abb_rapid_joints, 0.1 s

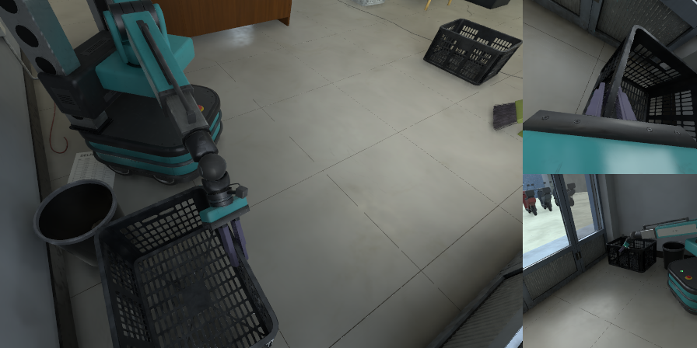R joints 47 77 114 -8 -33 -12, 586 -601 311, 42 -56 -71, -56 -78 28, 24. Torso joints 126. Camera 676 -866 1032, -10 62 -78, 97 22 5
MoveAbsJ [46.8,76.9,114.3,-8.0,-32.7,-12.1], vmax, fine, tool0;
g_MoveTo 23.8;
Set_torso [125.8];

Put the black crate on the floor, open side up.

MoveAbsJ [50.1,76.3,137.1,-7.8,-32.0,-17.4], vmax, fine, tool0;
g_MoveTo 0.0;
